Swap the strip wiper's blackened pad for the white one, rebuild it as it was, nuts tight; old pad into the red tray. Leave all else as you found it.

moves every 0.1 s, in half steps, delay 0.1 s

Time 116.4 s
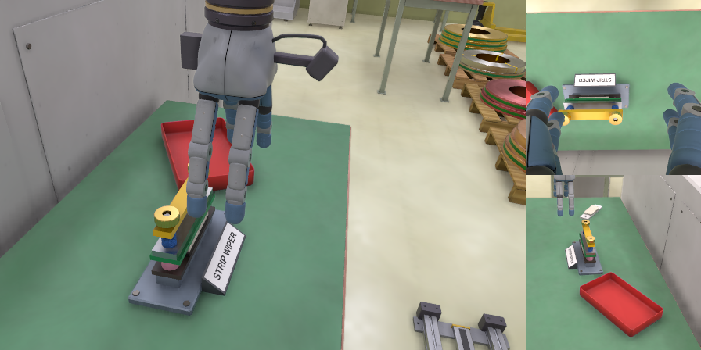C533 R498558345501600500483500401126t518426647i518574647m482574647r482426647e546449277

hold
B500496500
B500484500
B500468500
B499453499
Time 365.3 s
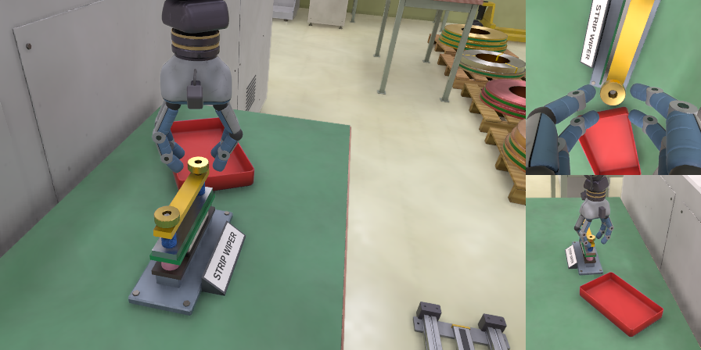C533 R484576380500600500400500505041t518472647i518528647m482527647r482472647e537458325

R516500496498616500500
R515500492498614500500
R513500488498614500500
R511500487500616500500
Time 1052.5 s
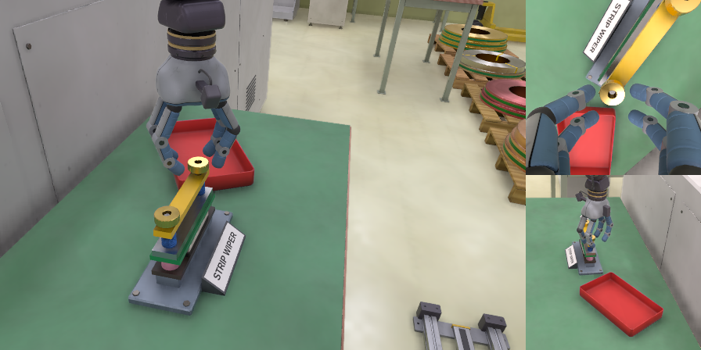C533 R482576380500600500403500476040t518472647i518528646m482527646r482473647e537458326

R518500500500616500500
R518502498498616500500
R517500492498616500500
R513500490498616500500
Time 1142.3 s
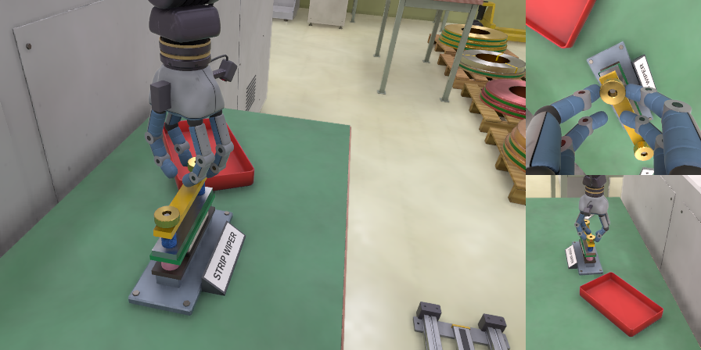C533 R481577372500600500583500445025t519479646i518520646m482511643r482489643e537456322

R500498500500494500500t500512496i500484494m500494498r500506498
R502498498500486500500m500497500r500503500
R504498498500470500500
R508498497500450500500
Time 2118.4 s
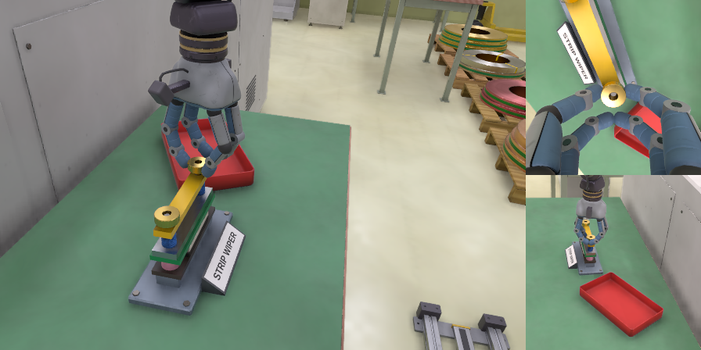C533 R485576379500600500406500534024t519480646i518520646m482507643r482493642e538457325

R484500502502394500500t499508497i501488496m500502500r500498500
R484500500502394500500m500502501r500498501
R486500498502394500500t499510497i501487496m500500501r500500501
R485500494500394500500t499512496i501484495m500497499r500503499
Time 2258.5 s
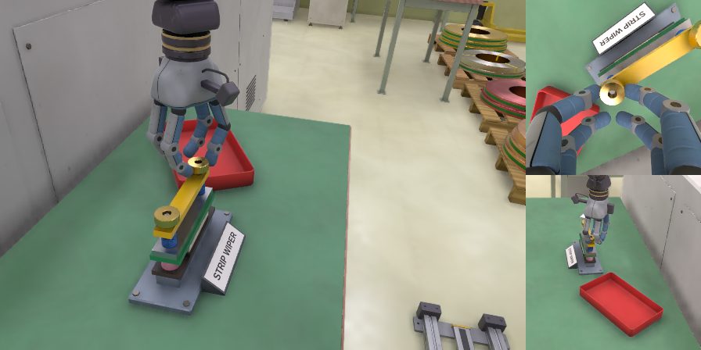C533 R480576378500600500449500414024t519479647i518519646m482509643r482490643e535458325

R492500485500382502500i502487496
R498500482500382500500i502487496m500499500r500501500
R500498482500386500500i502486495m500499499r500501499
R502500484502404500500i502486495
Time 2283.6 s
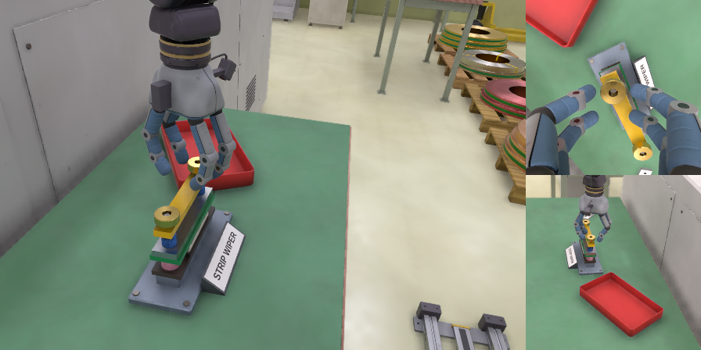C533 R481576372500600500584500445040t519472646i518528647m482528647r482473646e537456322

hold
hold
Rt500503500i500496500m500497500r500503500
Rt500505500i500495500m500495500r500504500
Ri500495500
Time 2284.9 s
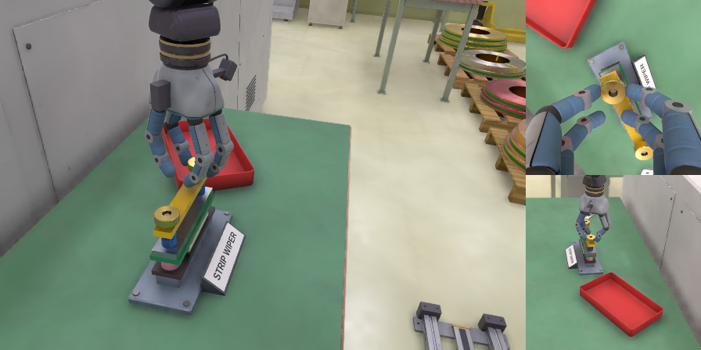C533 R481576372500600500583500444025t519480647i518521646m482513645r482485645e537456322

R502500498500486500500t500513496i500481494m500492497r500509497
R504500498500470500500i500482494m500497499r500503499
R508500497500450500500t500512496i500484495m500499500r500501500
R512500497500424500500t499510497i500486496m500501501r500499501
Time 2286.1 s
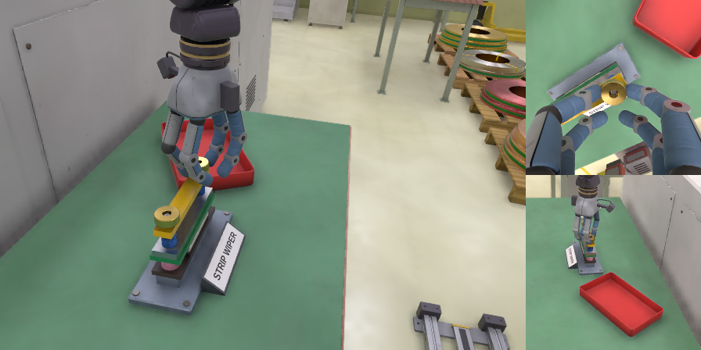C533 R487576374500600500547500588025t518480646i518521647m482515645r482484645e540455322

R502500518500382502500t500512496i500481493m500488495r500511496
R500500516502382502500t500513496i500481493r500509497
R500500516502380500500t499511496i500483494m500497499r500503499
R492498515502380500500t499510497i500485495m500501501r500500501
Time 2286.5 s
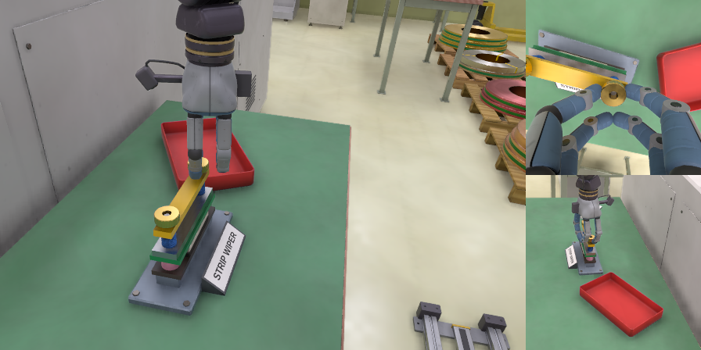C533 R487576377499600500468500595024t519481646i518520647m482506642r482493642e540456324

R492498515500380500500t499507498i500488497m500503502r500497502
R489500513500382500500t499506498i500491497m500505502r500495502
R485500510502382500500t499505499i501492498m500506502r500494502
R483500506502380500500t499504499i501494499m500506502r500494502
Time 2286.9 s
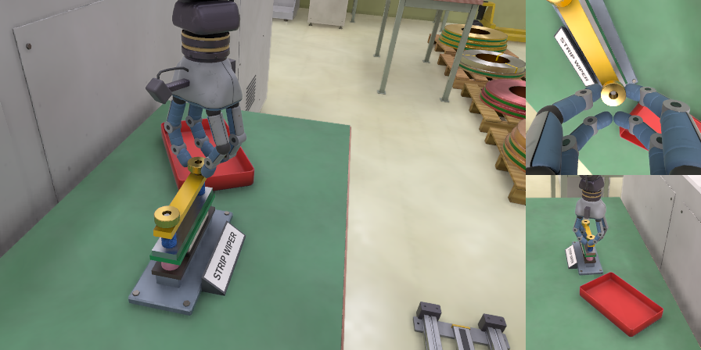C533 R485576380500600500409500541024t519480647i518521647m482509644r482489644e538457325

R482500500502380500500t499504499i501495499m500505502r500495502
R482500498502380500500i501495499m500504501r500496501
R481500494500382502500t499504499i501495499
R485500490500382500500i501495498m500502500r500498500
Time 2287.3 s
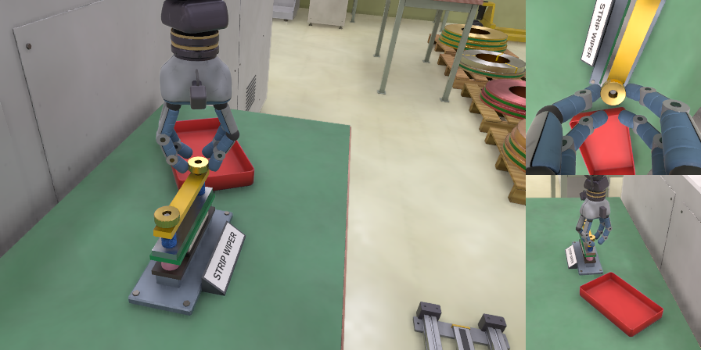C533 R482576380500600500405500469026t519479647i518521647m482514646r482484646e536458326

R486500487500382500500t500505498i501494498m500499500r500501499
R490500483502382500500t500507498i501492497m500497499r500503499
R490500483502382502500t500509497i501490497m500495498r500505498
R496498482500382502500t500511496i501488496m500493497r500507497
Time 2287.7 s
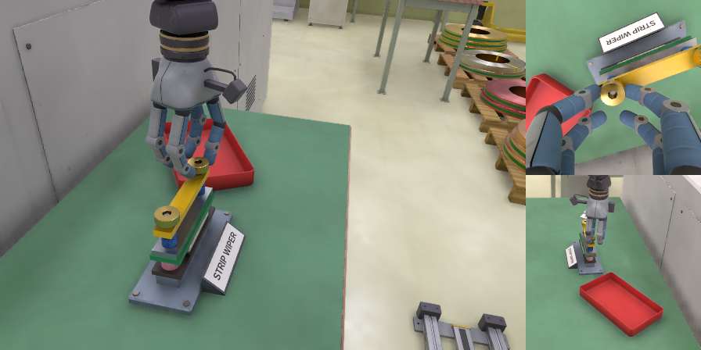C533 R479576377500600500467500405025t519479647i518520647m482514645r482484645e535458324

R500500482500382500500i501488496r500506498
R502500484500394500500i501488496
R504500485500414500500t499509497i501488496m500499500r500501500
R503500492500444500500i501489497
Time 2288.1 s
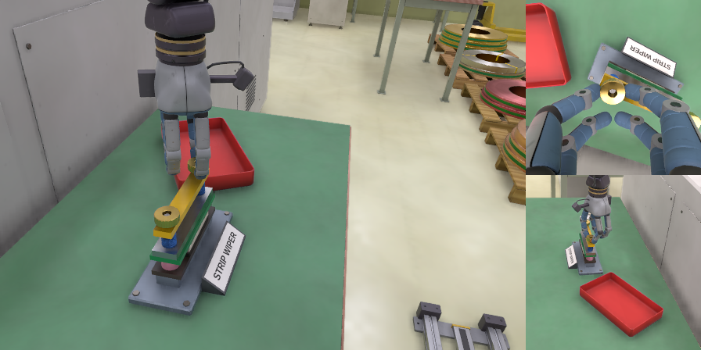C533 R480576374500600500542500409024t520480647i518520647m482508643r482491643e536457323

R499500494500474500500i501490497m500501501r500498501
Rt499508497i501490497m500502501
Rt499508498i501491498r500497501
Ri501492498m500502501
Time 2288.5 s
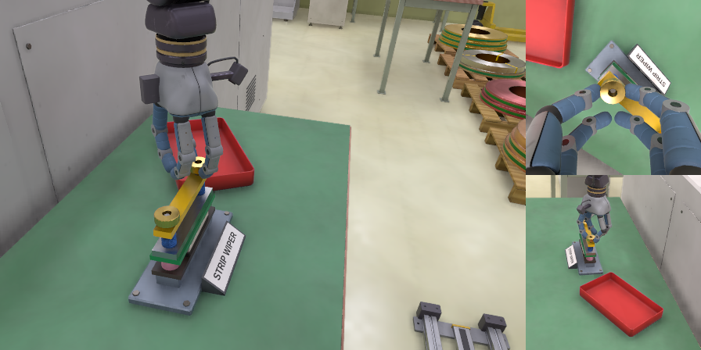C533 R480576373500600500558500419024t519479647i518520647m482510644r482488644e536457322

R500500500500504500500t500504499i501496499m500501500r500499500
R500500500500508500500t501500500i500500499m500499500r500501500
R498500502500520500500i500501500m500499500
R496500504500536500500t500499500m500500499r500500499
R497500508500558500500i500501500m500501500r500499500
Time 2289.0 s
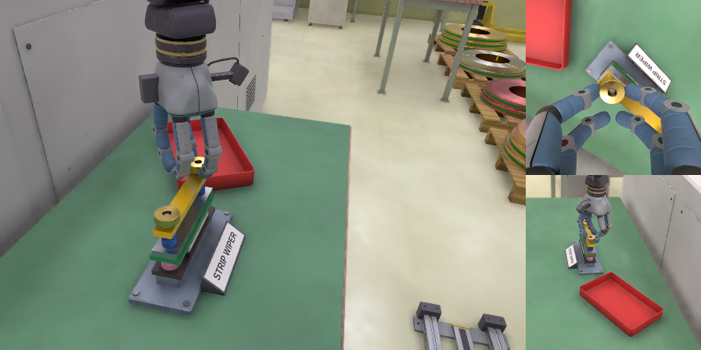C533 R479576373500600500550500413027t519478647i518521647m482510644r482489644e536457323

R497500512500584500500t499499499i500501500m500502500r500498500
R500500516498600500500t500496499i500505500m500506501r500494501
R500500516498608500500t500492499i500507500m500514502r500487502
R504500516500608500500t500494500i500505500m500515502r500487502
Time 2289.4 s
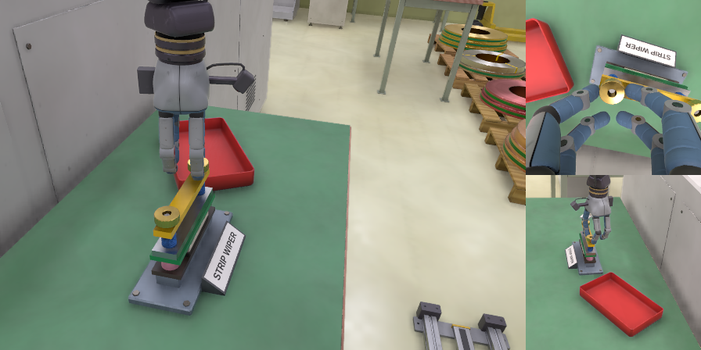C533 R479576376500600500493500400033t519475647i518524647m482513644r482485644e535458324

R506502515500608500500t500498500m500512502r500490502
R510500515500608500500m500507501r500494501
R512500513498608500500
R513500509498608500500
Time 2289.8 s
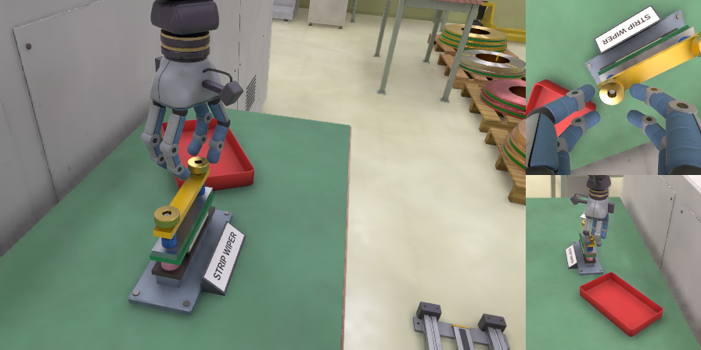C533 R480576379500600500433500426040t519471647i518528647m482526646r482474646e536458325

R515502506498608500500
R516500502500608498500
R518500500500608498500
R516500498500608500500
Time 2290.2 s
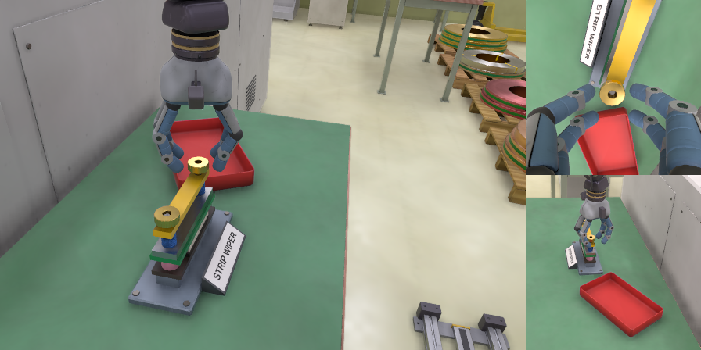C533 R483576380500600500400500502040t519471647i518528647m482527646r482473646e537458325

R516500496498610500500
R513500492498610500500
R513500488500608500500
R509500487500608500500
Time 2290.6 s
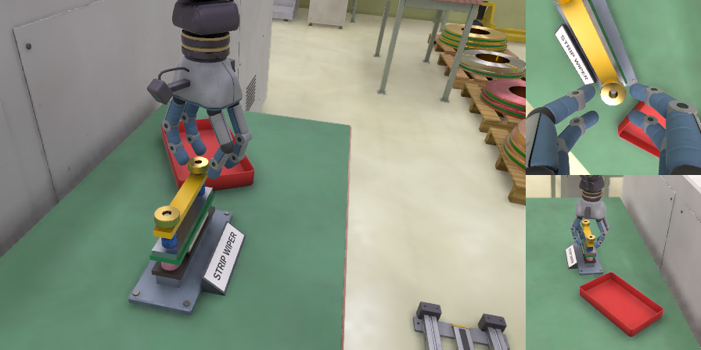C533 R486576379500600500423500564040t519471647i518528647m482527646r482473646e539457325

R506500485500608500500
R505500487498586500500
R503498492500544500500
hold
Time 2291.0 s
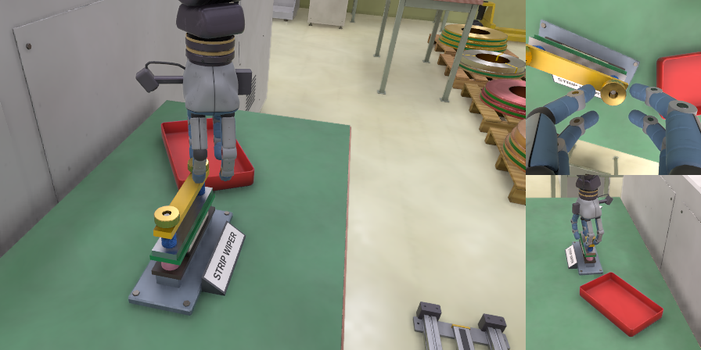C533 R488576376500600500487500599040t519471647i518528647m482527646r482473646e540455323

hold
R500500500500500500500
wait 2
Rt500504500i500496500m500497501r500503501
Rt500507500i500494500m500494501r500506501
Rm500496500r500504500
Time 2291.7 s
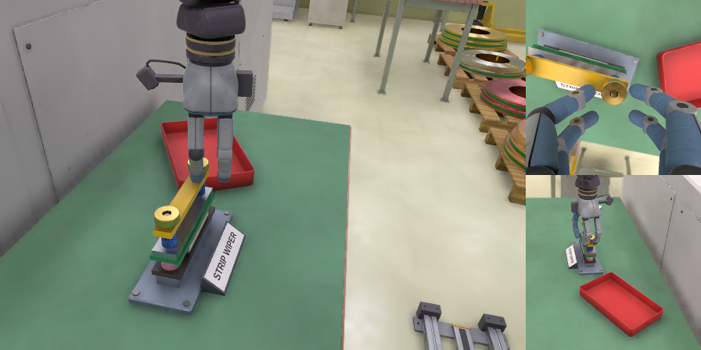C533 R488576376500600501488499599037t519473647i518526647m482526647r482474647e540455323

Rt500505500i500494500m500494500r500506500
Ri500498500m500498500r500502500
Rt500503499i500494498m500494498r500506498
R500502500t500506497i500488495m500489496r500511496
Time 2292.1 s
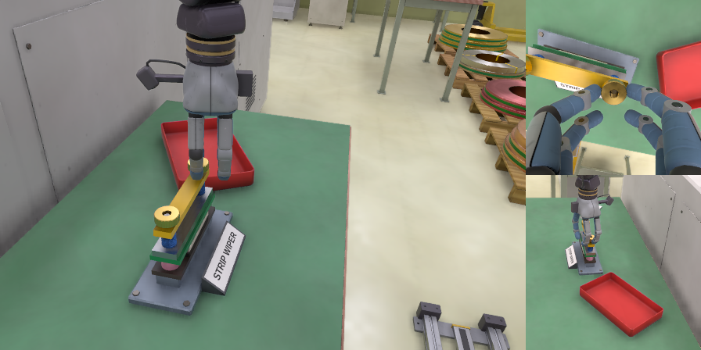C533 R488576376500600501488499599027t519479647i518522647m482521647r482479647e540455323

Rt500510496i500482493m500484494r500516494
R500500502500496500500
R500498502500486500500t500511497i500483494m500492497r500509497
R498500504500468500500r500504499
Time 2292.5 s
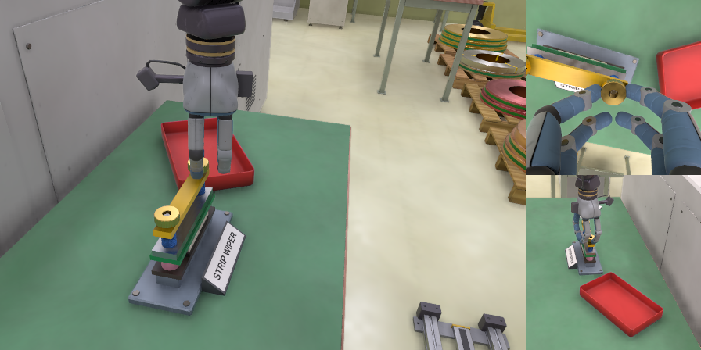C533 R488576376500600501487499599024t519480646i518520646m482507642r482493642e540455323

R497500506500448500500
R495500511500428500500
R493500511500406500500
R491500513500394500500i500484495m500498500r500501500
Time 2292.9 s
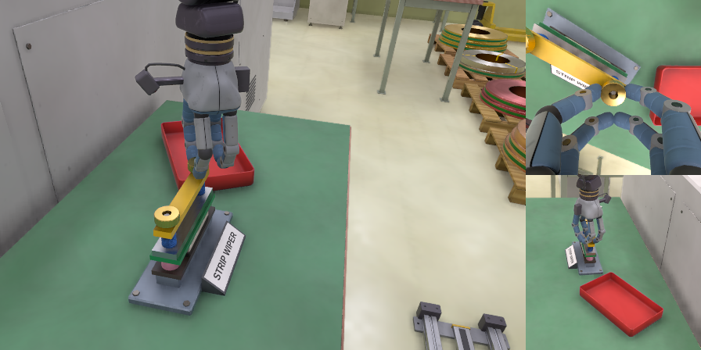C533 R487576378500600500449500586023t520481646i518520646m482507642r482494642e539456324

R489500511502388500500t498509497i500485495m500499500
R487500510502388500500r500500501
R487498508502388500500t498508497i501488496m500501500r500499500
R485500506502388500500t499507498i501489497m500502501r500498501
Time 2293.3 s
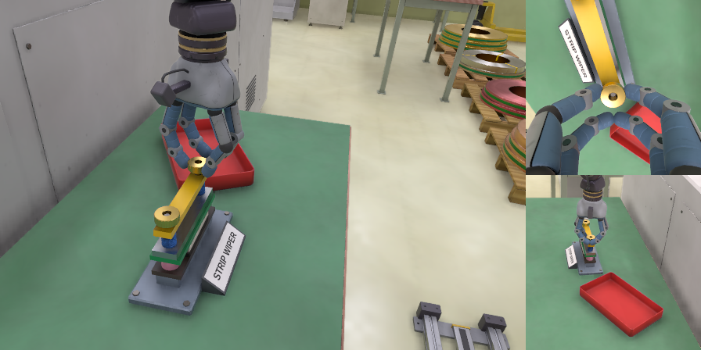C533 R485576379500600500407500536023t520481646i518520646m482507642r482493642e538457325

R482500502502388500500i501490497m500503501r500498500
R484500500500388502500i501491497
R485500494500388500500t499506498i501492498m500503501r500497501
R485498492502388502500i501493498m500503501r500496501
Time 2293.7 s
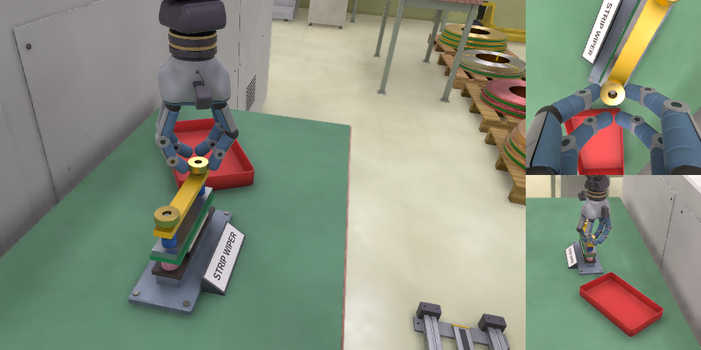C533 R481576379500600500413500451024t520480647i518520646m482510643r482491643e536458326

R486500487502388500500t499507498i501491498m500501501r500499501
R490500485500388500500t499507497i501491497
R492500485500388500500t499510496i501488496m500496498r500504498
R498500482500390502500i501488496r500504498
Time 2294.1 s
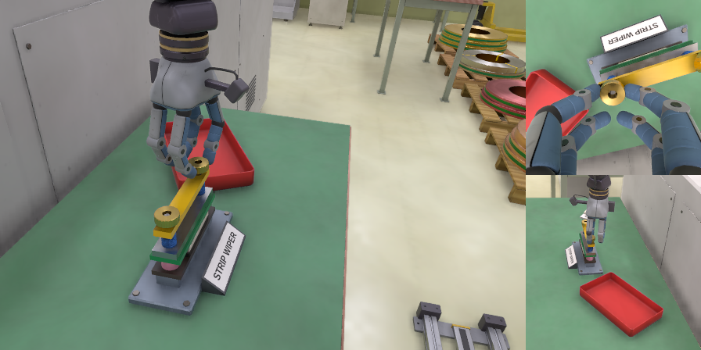C533 R479576377500600500463500407025t519479647i518520646m482511644r482489644e535458325

R500500482502390502500t499511496i501487496m500495498r500504498
R500500484502400500500t499512496i501485495m500495499r500504499
R505500487500418500500i501485495
R505500491500444500500i501484495m500497499r500503499
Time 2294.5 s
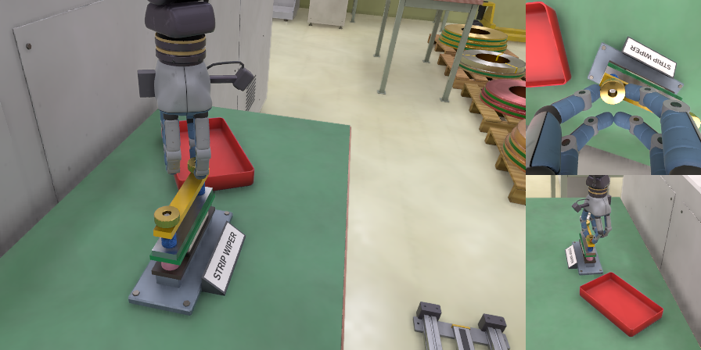C533 R479576374500600500536500407025t519479646i518520646m482507642r482493642e536457323

Ri501485495m500498499r500502499
R500500498500492500500t500511497i501487496m500500499r500501500
Rt500510497i501489496m500501500r500499500
Rt500509497i501489497
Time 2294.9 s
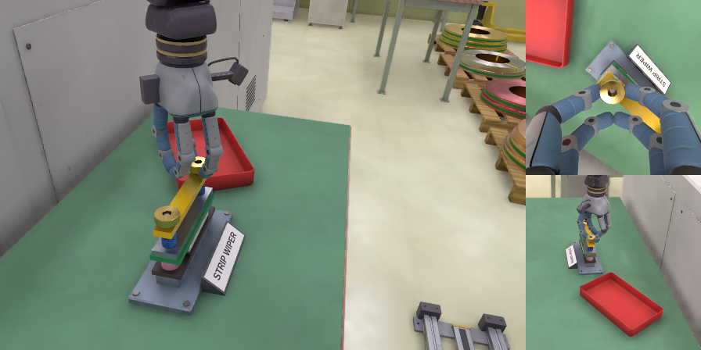C533 R480576373500600500558500419024t519479647i518519646m482507642r482493642e536457322

Ri501490497m500502501r500498501
R500500500500504500500t500504498i500495498m500501500r500499500
R500500502500508500500t499500500i500499500m500499500r500501500
R498500502500520500500t500499500i500501500m500500499r500501500
R496500504500534500500r500499500
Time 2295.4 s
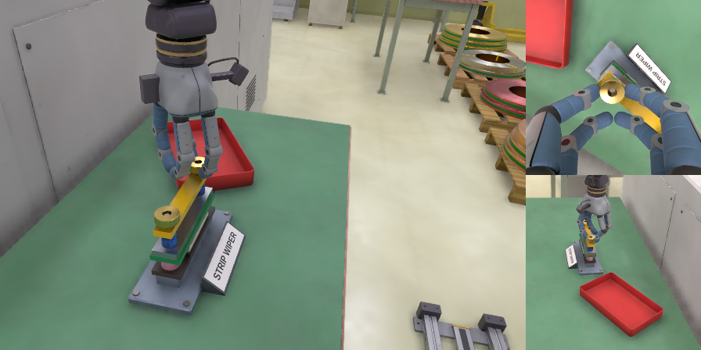C533 R480576373500600500556500417026t519479647i518520647m482508643r482492643e536457322

R497500508500560500500t500499500i500501500m500502500
R498500514500588500500i500501500r500498500
R500500516498608500500t500496499i500505499m500506501r500494500
R500500516498614500500t500493500i500507500m500515503r500486503
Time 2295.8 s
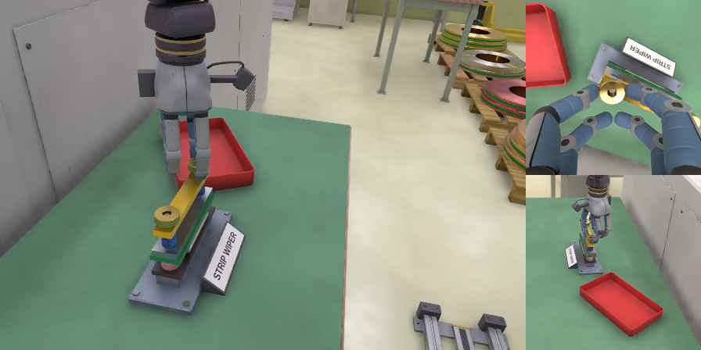C533 R479576375500600501509501400029t519477647i518522647m482509642r482491643e535458324

R504500518498616500500t500495500i500506500m500516504r500485503
R508502517500616498500t500498500i500503500m500513503r500487503
R512502515498616498500m500508502
R513500511498616500500r500495501
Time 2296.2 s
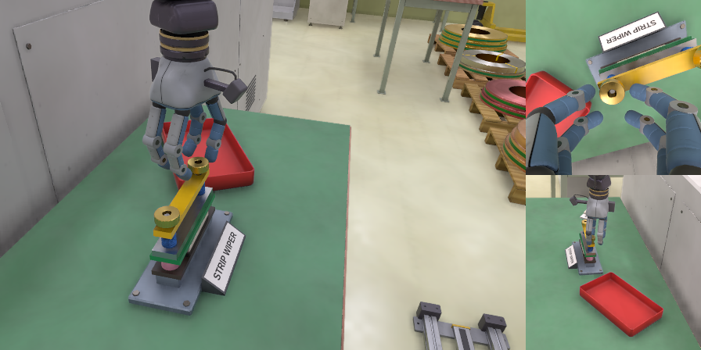C533 R480576378500600500442500418040t519471647i518528647m482524646r482477646e535458325

R515498508500616500500
R517500504500616500500
R518502502500616500500
R518500498498616500500
